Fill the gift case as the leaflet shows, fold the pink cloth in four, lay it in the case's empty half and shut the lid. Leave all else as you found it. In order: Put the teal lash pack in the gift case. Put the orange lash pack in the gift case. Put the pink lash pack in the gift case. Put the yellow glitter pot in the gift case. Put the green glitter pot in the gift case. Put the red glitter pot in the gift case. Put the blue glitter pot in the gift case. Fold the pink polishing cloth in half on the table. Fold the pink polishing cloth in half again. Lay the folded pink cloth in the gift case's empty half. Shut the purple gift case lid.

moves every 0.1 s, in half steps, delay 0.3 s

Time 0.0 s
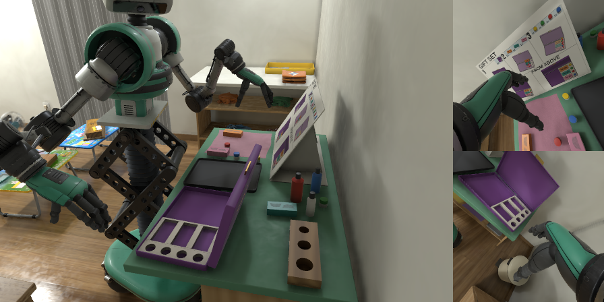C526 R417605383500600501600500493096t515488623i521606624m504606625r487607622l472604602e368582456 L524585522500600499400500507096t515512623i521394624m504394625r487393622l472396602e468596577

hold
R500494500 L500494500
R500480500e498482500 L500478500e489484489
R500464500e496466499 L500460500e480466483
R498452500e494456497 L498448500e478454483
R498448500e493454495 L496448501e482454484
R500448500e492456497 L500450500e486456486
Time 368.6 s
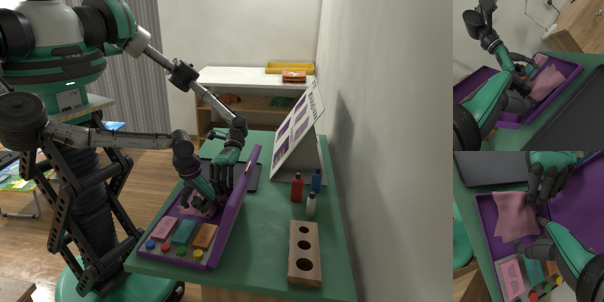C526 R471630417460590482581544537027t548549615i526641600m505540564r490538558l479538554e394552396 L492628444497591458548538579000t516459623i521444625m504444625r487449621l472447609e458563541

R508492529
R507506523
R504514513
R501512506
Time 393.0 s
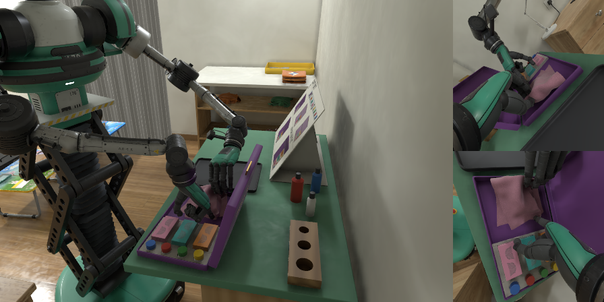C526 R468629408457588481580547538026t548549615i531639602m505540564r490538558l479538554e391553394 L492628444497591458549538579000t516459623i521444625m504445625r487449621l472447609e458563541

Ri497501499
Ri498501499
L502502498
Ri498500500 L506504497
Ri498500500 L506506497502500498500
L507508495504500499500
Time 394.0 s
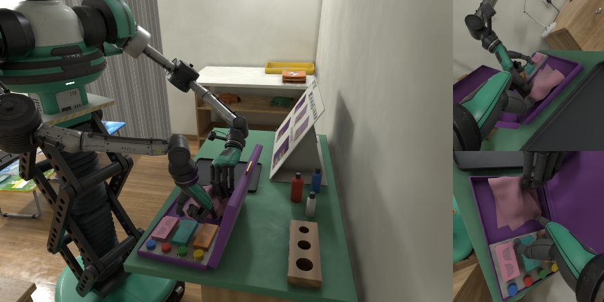C526 R469629408457588480580547537026t548549615i531640601m505540564r490538558l479538554e392553394 L493630443498592460549536579000t516459623i521444625m504445625r487449621l472447609e459563539

hold
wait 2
Ri499499501 L504502501
hold
hold
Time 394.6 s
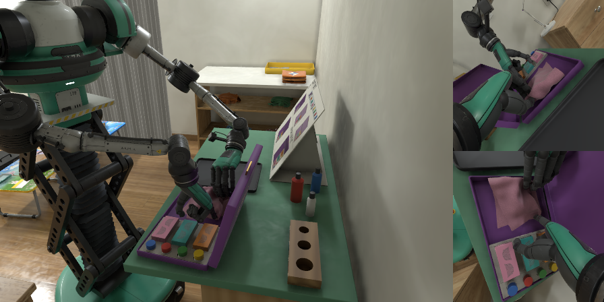C526 R469629407457588480580547537026t548549615i532640601m505540564r490538558l479538554e392553394 L493630443498592460549535580000t516459623i521444625m504445625r487449621l472447609e459563538

hold
Lt500499500i500501500m501500500r500498500l500499500
Lt499505500i500496500m500495500r500492501l499493501
L502498498t499512502i500490501m500490501r500486501l500486501
Lt499514502i500489501m500489501r500490500l500489500
L500500500r500491499l501493499
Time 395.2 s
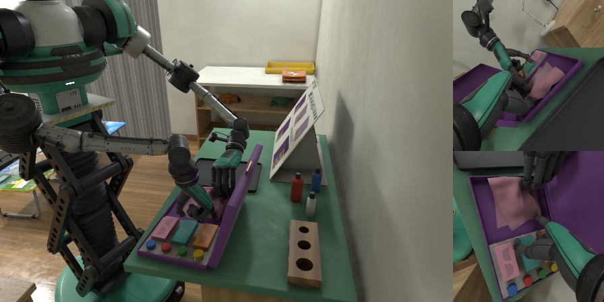C526 R469629407457588481580547537026t548549615i532639601m505540564r490538558l479538554e392553394 L494630443498592460549535580002t516460623i521444625m504443625r487446622l472444609e459563538

Lt500505500i500497500m500497500l501495499
Lt500504500r500497500
Ri499499501 Lt501505500l500498500
Lt501506501
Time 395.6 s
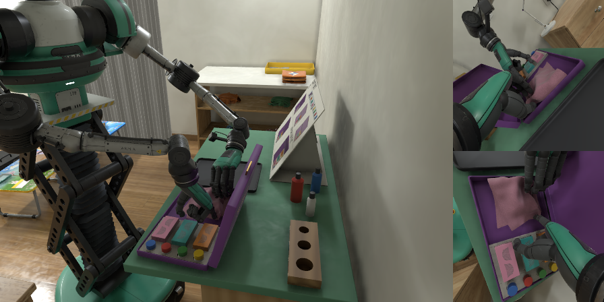C526 R469629407457588481580547537026t548549615i533640601m505540564r490538558l479538554e392553394 L493630443498592460549535580022t514470624i521433626m504433626r487433621l472432609e459563538

Lt501507501
Ri499499501 L502500500502500500500
L502500500502500498500t501508501
L500496500502500498500t501508501
Ri499499501 L500494500t501508501
L502492498
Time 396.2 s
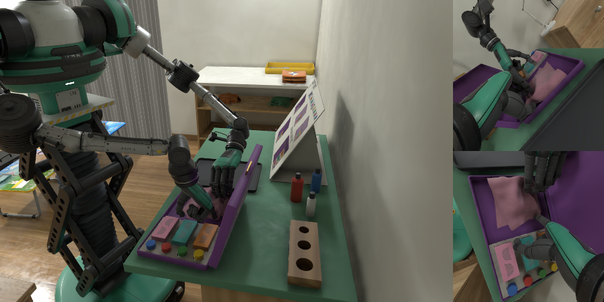C526 R469629407457588481580547537026t548549615i533640601m505540564r490538558l479538554e392553394 L493630442498592461549535580024t515471624i521433626m504433626r487432622l472430609e459562538

L502488498
L500484500
L500482500t500503501
L500480500502500500500t499497500
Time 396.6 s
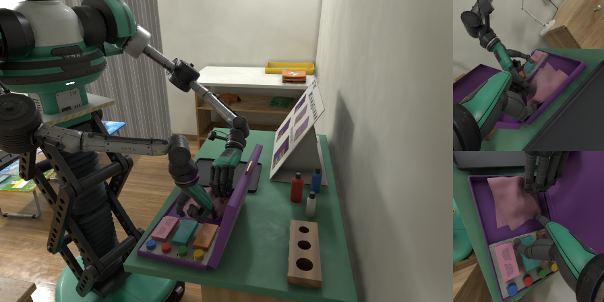C526 R469629407457588481580547537026t548549615i533639601m505540564r490538558l479538554e392553394 L493629442499592462549534580028t516475624i521433626m504433626r487432622l472430609e459562539

L500478500t499495500
L500484500500500500500
hold
Lt500499500
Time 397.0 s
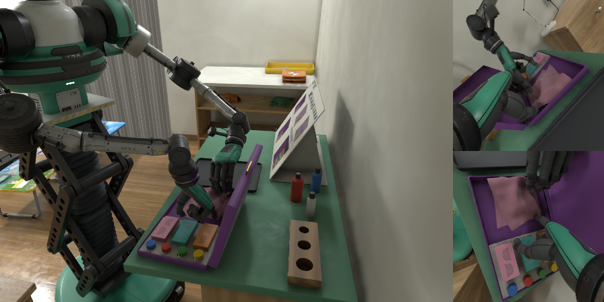C526 R469629407457588480580547537026t548549615i533639601m505540564r490538558l479538554e392553394 L493624443499593463549533580030t515478625i521433626m504433626r487432622l472430609e460560541

hold
hold
R494494501 L499476510
R488484500 L497454522
R488474500498500504500i500499500 L495448536
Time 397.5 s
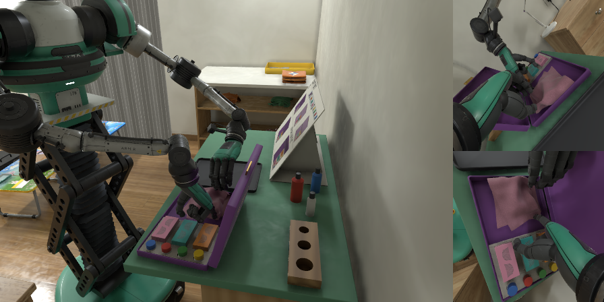C526 R469629407457588480580547537026t548549615i533639601m505540564r490538558l479538554e392553394 L493623442499593462549533580027t515474625i521433626m504433626r487432622l472430609e460560541

R486470502 L492452545e503470555
R479466503 L489460553
R471464502500500502500 L488470559
R461464507 L488476561
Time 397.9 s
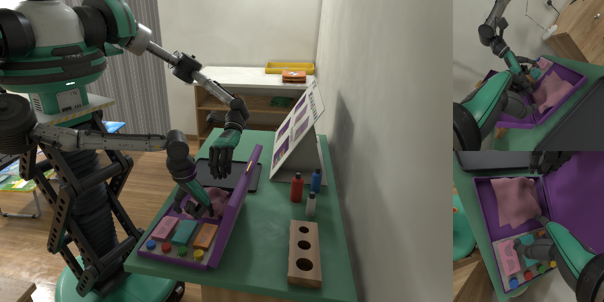C526 R467625408456587479580549536026t548549615i532638601m505540564r490538558l479538554e390551391 L492613450500593462549533580027t515474625i521433626m504433626r487432622l472430609e461555552

R450468512 L488478561
R443478517 L488476563
R441488523 L488476561
R438494524500500502500e461498475 L489478557
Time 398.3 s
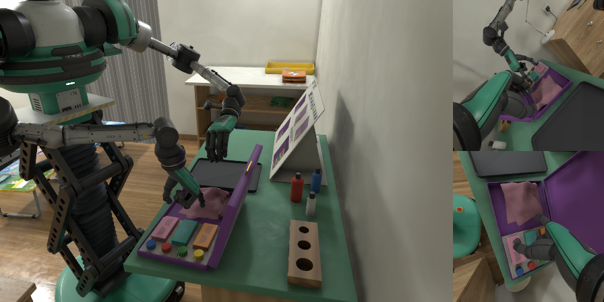C526 R459617409456587479579549536026t548549615i532638601m505540564r490538558l479538554e383550384 L490607463500593462549533580027t515474625i521433626m504433626r487432622l472430609e458549565

R440496525 L490482549
R447496521 L494490528
R456496516
R475498509
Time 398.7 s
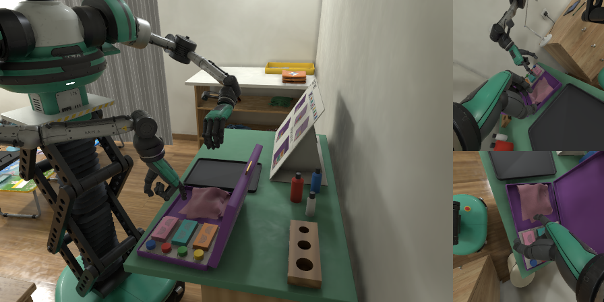C526 R446615414456587479579549536026t548549615i532638601m505540564r490538558l479538554e373550378 L487602475500592462549533580027t515474625i521433626m504433626r487432622l472430609e454541575

R492500503
hold
L500500502
R502502500
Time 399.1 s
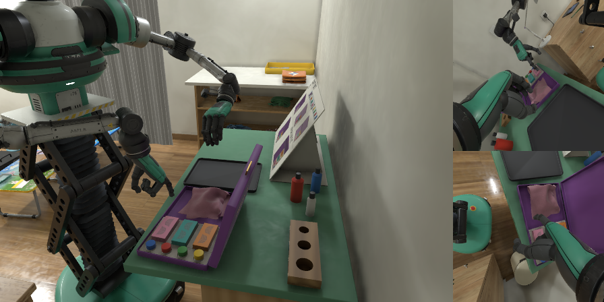C526 R439615416455587479579549536026t548549615i532638601m505540564r490538558l479538554e369551376 L487602476499592462549533580027t515474625i521433626m504433626r487432622l472430609e454540576

R512514498
R525528495
R527532495502500498500
R521530497
